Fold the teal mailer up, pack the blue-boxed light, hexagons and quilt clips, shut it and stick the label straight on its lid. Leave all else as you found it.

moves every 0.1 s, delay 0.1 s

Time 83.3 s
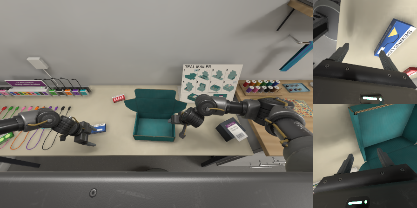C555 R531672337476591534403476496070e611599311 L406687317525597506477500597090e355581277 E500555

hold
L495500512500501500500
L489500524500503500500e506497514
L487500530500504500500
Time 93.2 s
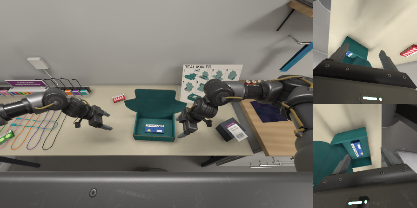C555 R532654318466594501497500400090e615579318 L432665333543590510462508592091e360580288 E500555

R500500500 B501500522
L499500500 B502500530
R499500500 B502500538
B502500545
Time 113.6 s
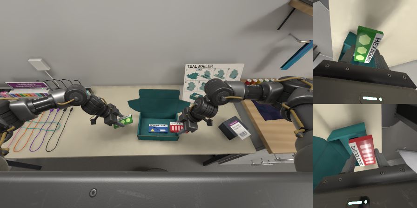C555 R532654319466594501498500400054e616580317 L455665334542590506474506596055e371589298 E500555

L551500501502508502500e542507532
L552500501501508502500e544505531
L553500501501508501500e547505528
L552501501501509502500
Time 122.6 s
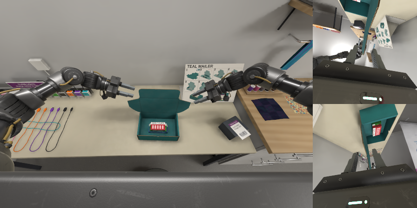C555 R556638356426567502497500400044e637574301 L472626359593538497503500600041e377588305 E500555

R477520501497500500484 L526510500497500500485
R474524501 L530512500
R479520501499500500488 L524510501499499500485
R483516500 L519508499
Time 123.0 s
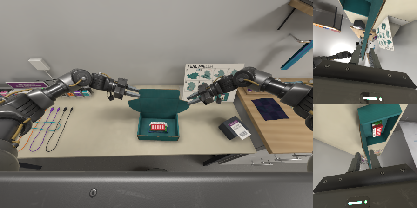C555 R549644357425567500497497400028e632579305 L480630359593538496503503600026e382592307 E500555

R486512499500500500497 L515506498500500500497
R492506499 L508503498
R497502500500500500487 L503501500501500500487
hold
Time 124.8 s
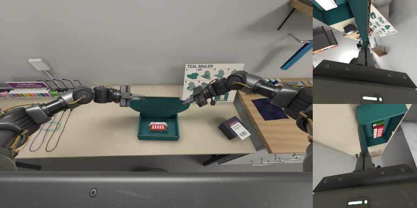C555 R543650357426567501497498400002e628582307 L486633355593531519502444583002e378599298 E500555

L500504496526501499500
L500504496525500499500
R500500500499500500500 L500505497525500499500
L500505497525500499500
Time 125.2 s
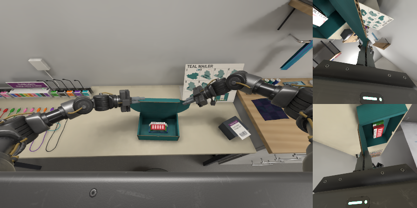C555 R543650357426567501497498400002e628582307 L486635353593523527502421562002e376604292 E500555

L500505498525501499500
L500505498525501499500
L500506498526500499500
L500506498525500499500
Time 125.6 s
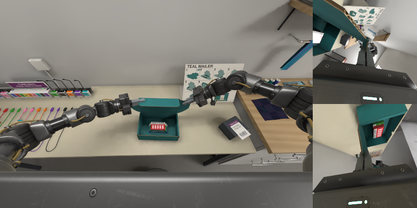C555 R543650357426567500497498400002e628582307 L486637353594512533501405530002e377609287 E500555

L500506499525500499500
L500506500525500499500
L500505500521500499515
L499501499503500500500
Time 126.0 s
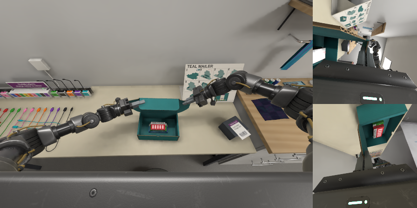C555 R543650357426567500497498400002e628582307 L486639352594496535500400490002e379614285 E500555

L497497498485500501529e491490502
L494494498474500501500
L490493497472500501517
L484491496472500501500
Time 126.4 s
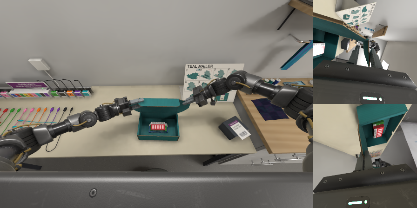C555 R543650357426567500497498400002e628582307 L485638352594502535500400506031e377611285 E500555

L478489495472500501500
L476488495472500500500
L478487497473501500500
L481486500473501501500
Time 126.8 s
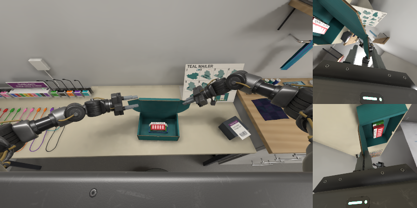C555 R543650357426567500497497400002e628582307 L476634349593518530501413550042e369603284 E500555

L483488503473500502503
L484495506474498505500
L483504508475497508500
L484508509476497510500
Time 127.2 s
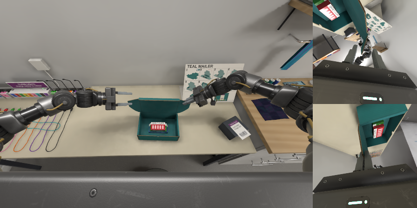C555 R543650357426567500497497400002e628582307 L469630351592530523503434575044e365594286 E500555

L485509509477497511500
L485509509477496512500
L485509510477496512500
L487509510477496511500e514482527
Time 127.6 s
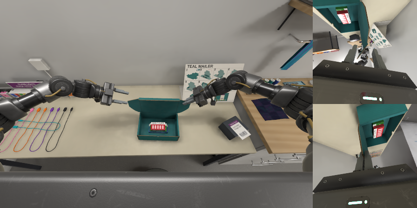C555 R543650357426567500497497400002e628582307 L462634355584553512506468595045e367587294 E500555

L488509510478497510500
L490507509481497509500
L493505506485498508500
L496503503492499505500
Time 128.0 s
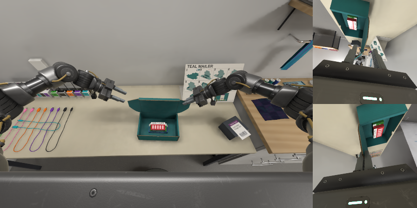C555 R543650357426567500497497400002e628582307 L457637358577564500504495600045e373581304 E500555

hold
hold
L500499500500500500500
hold
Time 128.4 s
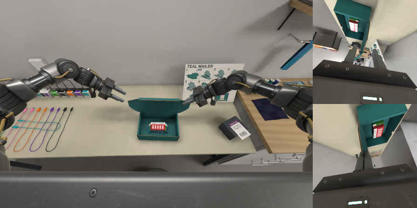C555 R543650357426567500497497400002e628582307 L456638359574567496503502600045e376580307 E500555

L502502500500500500492
L512511499
L522520498500500500482
L525522498
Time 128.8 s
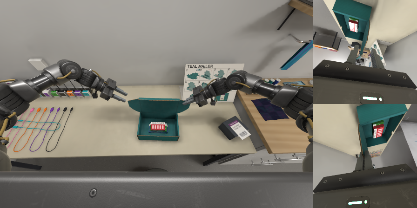C555 R543650357426567500497497400002e628582307 L460641359574567496503503600030e377581308 E500555

L522520499500500500489
L518516500
L514513499
L508507499
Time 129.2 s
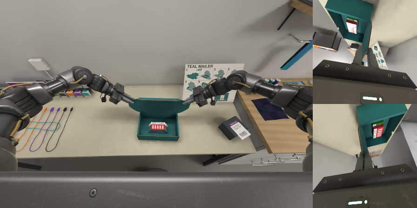C555 R543650357426567500497497400002e628582307 L468648359574567496503503600016e383586310 E500555

hold
L500500500
L500500500500500500497
hold
hold
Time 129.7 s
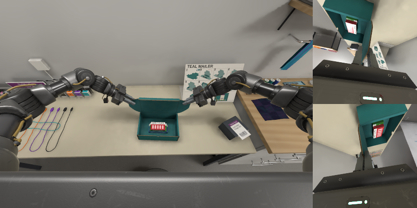C555 R543650357426567500497497400002e628582307 L469650359574567496503503600015e384588311 E500555

L500500499500500500487
hold
hold
hold
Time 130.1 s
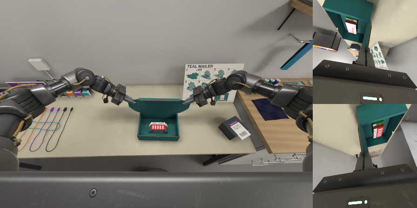C555 R543650357426567500497497400002e628582307 L469650359574567496503503600002e384588311 E500555

hold
R500500499500501500500 L500500500500499500500
R500501498500507500500 L500500498500493500500
R499501496500514499500 L500500496500486500500
R499500494500518499500 L500500494500482500500
R499500494500519500500 L501500494500481500500
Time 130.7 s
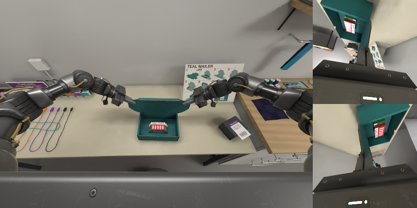C555 R543650356426567507488497401002e631584303 L469650358574567503493503600002e381590307 E500555

R498501495500519500500 L501500495501481500500
R498501495501519500500 L501500495501482500500
R498501494501518500500 L502500494501482500500
R498501494501518500500e506507488 L502500494501482500500
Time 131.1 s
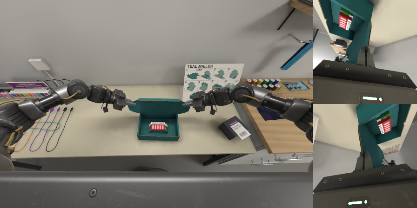C555 R542650354431567527462499408002e636588295 L470650356570568523468501595002e375595299 E500555

R497501494502518500500e503508490 L503500494502481500500e495509487
R497501493502518500500 L503500494502482500500
R497501493502518500500 L503500493503482499500
R496501494502518500500 L503501493503482499500
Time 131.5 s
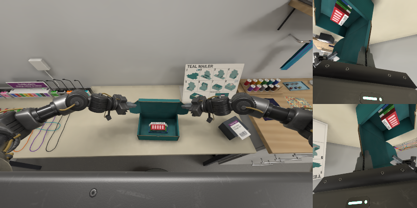C555 R542650352439566544442501418002e638591291 L471650354563567540447499585002e373599293 E500555

R496501494503518501500 L504501494503482499500
R496501494503518501500 L504501494503483499500
R495501494504518501500 L504501494504482498500
R495501494504517502500 L505501494504482498500
